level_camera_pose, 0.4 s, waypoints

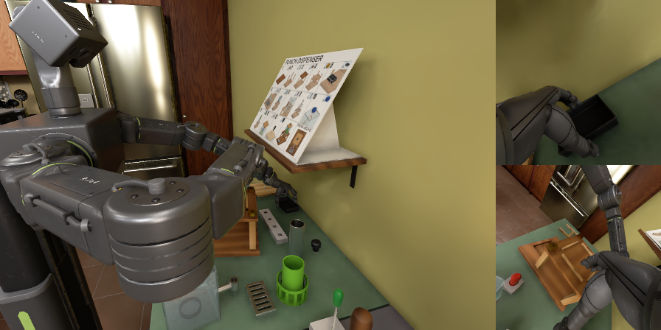R -50 339 571, 0 100 0, -29 0 96, 81, tips 13 -18 99, 17 96 101, 3 98 101, -11 98 98, -24 95 80. L 154 527 917, 14 98 -17, -93 7 -35, 70, tips 13 2 105, 20 -80 105, 5 -80 105, -8 -33 56, -18 -33 50. Base. Camera 549, -1 36 93, 100 2 0
R487585393500600500471500596081t500500500i500500500m500500500r500500500l500500500 L539632479514598483407507465070t500500500i500500500m500500500r500500500l500500500 B500500500

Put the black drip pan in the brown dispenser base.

R488585393500600500471500596081t500499500i500503498m500500501r500500501 L539632479514598483407507465043t500492500i500509500m500509500
